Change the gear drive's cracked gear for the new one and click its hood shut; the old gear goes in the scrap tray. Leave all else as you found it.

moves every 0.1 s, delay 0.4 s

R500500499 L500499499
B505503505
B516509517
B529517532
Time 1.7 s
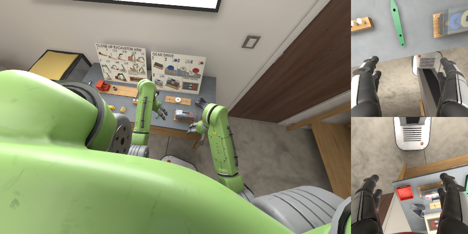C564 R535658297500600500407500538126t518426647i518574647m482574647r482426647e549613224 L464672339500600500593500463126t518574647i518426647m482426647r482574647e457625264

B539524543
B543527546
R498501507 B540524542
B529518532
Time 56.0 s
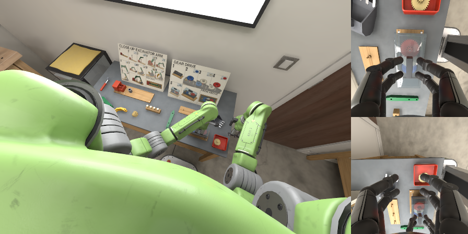C564 R590676310500600500467500406045t519470646i518531647m482531647r482469647e555613241 L539686317500600500467500405039t518528647i518473646m482473646r482527646e474628276

L476471507
L470477510500500501500
L469482510
L474488508
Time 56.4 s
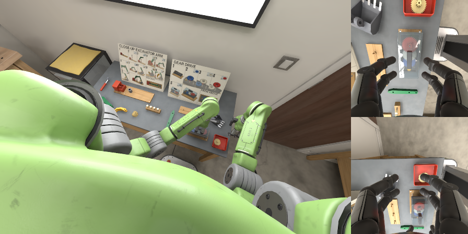C564 R590676310500600500467500406045t519470646i518531647m482531647r482469647e555613241 L536675318501600500467500406059t518537647i518463646m482463646r482537646e472624276

L482492506
L491496503
hold
hold
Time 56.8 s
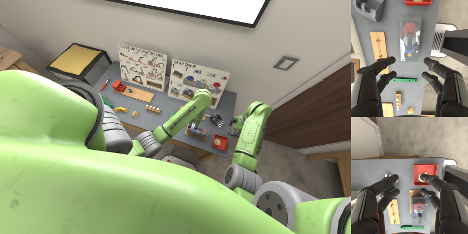C564 R590676310500600500467500406045t519470646i518531647m482531647r482469647e555613241 L525667322501600500467500406059t518538647i518462646m482462646r482537646e467622274

hold
hold
hold
hold
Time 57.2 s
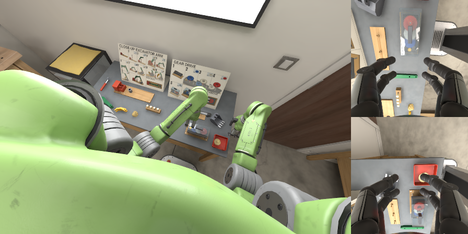C564 R590676310500600500467500406045t519470646i518531647m482531647r482469647e555613241 L523666323500600500467500406059t518538647i518462646m482462646r482537646e466622274

hold
hold
hold
hold
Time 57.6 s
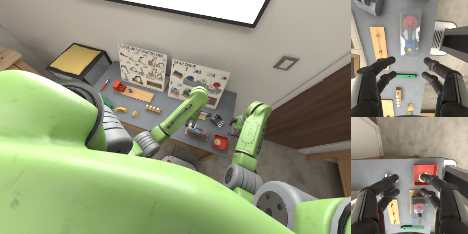C564 R590676310500600500467500406045t519470646i518531647m482531647r482469647e555613241 L523666323500600500467500406059t518538647i518462646m482462646r482537646e466621274

hold
hold
hold
hold
